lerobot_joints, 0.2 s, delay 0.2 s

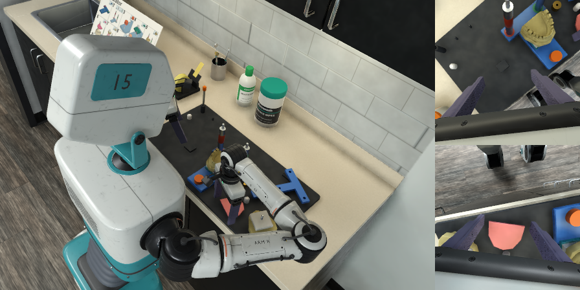R joints 82 31 -84 121 -94 95 -74, 347 -84 33, 0 0 -100, 29 96 0, 102. L joints 95 67 -77 133 -87 87 39, 386 218 138, 27 -15 -95, -47 -88 0, 104. Torso joints 377. Base. Camera -187 -547 1073, 49 49 -73, 76 -64 9
{"right_j1.pos": 82.3, "right_j2.pos": 31.0, "right_j3.pos": -84.1, "right_j4.pos": 120.6, "right_j5.pos": -94.4, "right_j6.pos": 94.8, "right_j7.pos": -74.3, "right_grip.pos": 80, "left_j1.pos": 95.3, "left_j2.pos": 67.3, "left_j3.pos": -77.0, "left_j4.pos": 133.4, "left_j5.pos": -87.3, "left_j6.pos": 87.4, "left_j7.pos": 38.6, "left_grip.pos": 81, "t1.pos": 377.3, "forward.pos": 0.0, "left.pos": 0.0, "turn_left.pos": 0.0}

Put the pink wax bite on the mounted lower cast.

{"right_j1.pos": 81.6, "right_j2.pos": 31.1, "right_j3.pos": -84.9, "right_j4.pos": 120.8, "right_j5.pos": -95.9, "right_j6.pos": 94.2, "right_j7.pos": -74.1, "right_grip.pos": 80, "left_j1.pos": 95.3, "left_j2.pos": 67.3, "left_j3.pos": -77.0, "left_j4.pos": 133.4, "left_j5.pos": -87.3, "left_j6.pos": 87.4, "left_j7.pos": 38.6, "left_grip.pos": 81, "t1.pos": 377.4, "forward.pos": -0.1, "left.pos": 0.0, "turn_left.pos": 0.0}
